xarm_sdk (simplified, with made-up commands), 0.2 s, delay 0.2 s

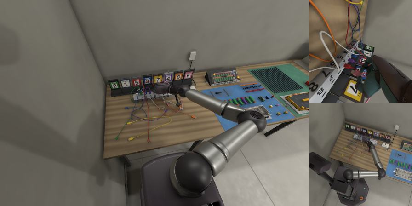R 648 -16 107, 88 3 -47, -5 100 -2, 4, tips 18 34 106, 19 60 108, 7 46 62, -10 44 56, -22 42 51. Base. Camera 16 137 762, 60 -12 -79, -19 -98 0
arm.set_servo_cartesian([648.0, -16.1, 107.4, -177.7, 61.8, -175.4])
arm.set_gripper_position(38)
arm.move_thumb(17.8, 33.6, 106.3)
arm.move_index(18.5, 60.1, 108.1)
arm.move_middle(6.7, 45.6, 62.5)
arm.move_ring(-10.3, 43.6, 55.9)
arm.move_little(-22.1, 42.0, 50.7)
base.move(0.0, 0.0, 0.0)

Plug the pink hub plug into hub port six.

arm.set_servo_cartesian([670.8, -22.6, 74.8, -177.9, 64.4, -175.2])
arm.set_gripper_position(0)
arm.move_thumb(18.7, 45.4, 100.9)
arm.move_index(20.5, 48.2, 101.6)
arm.move_middle(6.7, 45.6, 62.6)
arm.move_ring(-10.2, 43.5, 55.4)
arm.move_little(-22.3, 41.9, 50.9)
base.move(-0.1, -0.1, 0.0)
